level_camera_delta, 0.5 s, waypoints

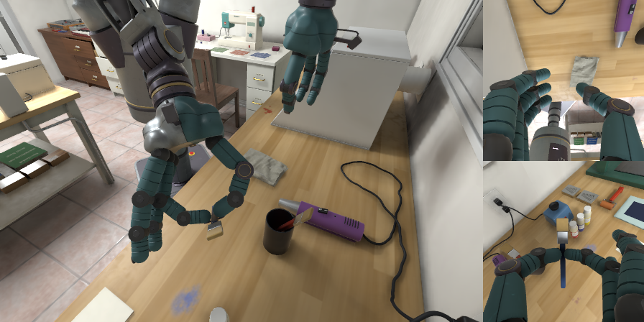R -49 353 249, 33 64 -70, -94 19 -27, 5, tips 0 -19 208, 37 124 232, 0 14 210, -37 124 232. L 165 297 644, -4 100 3, -53 0 -85, 60, tips 0 45 232, 37 -43 235, 0 -43 235, -37 -43 234. Camera 1384, 1 65 76, 100 -1 0

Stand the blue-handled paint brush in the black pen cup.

R579451526439477484496t500504498i500500500m500495497r500500500 L500500500500500500499t500500500i500500500m500500500r500500500
